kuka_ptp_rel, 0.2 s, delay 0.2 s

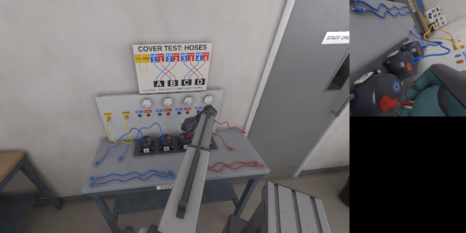R joints 83 87 253 42 -89 -128, 268 -712 976, 22 -31 -92, 81 59 -1, 11, tips 21 39 122, 21 55 121, 4 74 123, -13 74 120, -28 76 107. Torso joints 699. Base. Head -64 35. Camera -10 91 1696, 35 -74 -58, -90 -43 0

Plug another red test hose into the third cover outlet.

PTP_REL {A1 0.01, A2 -0.30, A3 0.2, A4 -0.01, A5 0.21, A6 -0.20}
GRIP(0.0)
SET_thumb({thumb_x 1.5, thumb_y 10.1, thumb_z -5.4})
SET_index({index_x -1.2, index_y -6.5, index_z -3.5})
